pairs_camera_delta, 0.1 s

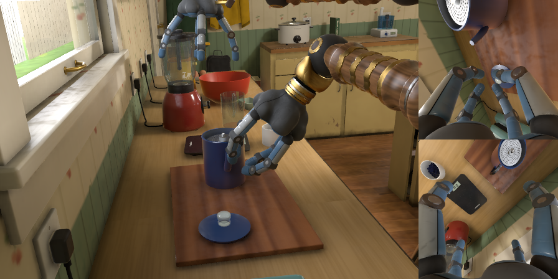R -30 -255 1176, -4 97 23, -100 -2 -8, 195, tips 0 -110 179, 109 0 179, 0 109 179, -109 0 179. L 75 44 872, -56 74 38, 74 24 63, 32, tips 0 26 179, 26 0 179, 0 -26 179, -26 0 179. Camera 504, -6 -94 -35

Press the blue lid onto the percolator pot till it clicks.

R: position x=+0 y=+0 z=+0 rotation rx=+0.1 ry=+0.0 rz=+0.1 | L: position x=+7 y=+20 z=-24 rotation rx=+2.4 ry=-7.8 rz=+3.2 thumb thumb_x=+0 thumb_y=+0 thumb_z=+0 index index_x=+0 index_y=+0 index_z=+0 middle middle_x=+0 middle_y=+0 middle_z=+0 ring ring_x=+0 ring_y=-1 ring_z=+0
